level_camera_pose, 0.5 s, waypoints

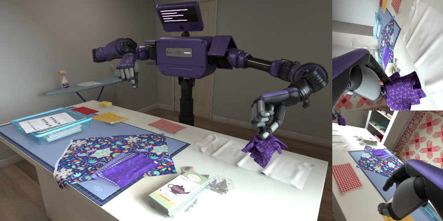R -236 347 1620, 14 98 -11, -18 -8 -98, 25, tips 26 46 218, 37 118 220, 3 76 129, -18 70 116, -38 68 104. L 398 423 868, -34 73 -59, 89 5 -46, 0, tips 6 -85 210, 33 -75 215, 11 -79 109, -18 -76 97, -39 -73 89. Camera 591, -1 32 95, 100 2 0
R441587655514598489482492402025t500500500i500500500m500500500r500500500l500500500 L599606467466573441589505454000t500500500i500500500m500500500r500500500l500500500

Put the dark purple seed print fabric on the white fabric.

Ri499499500r499500500l501500500 L612622475469579447589504455000t522484496i502513493r500500499l501500500
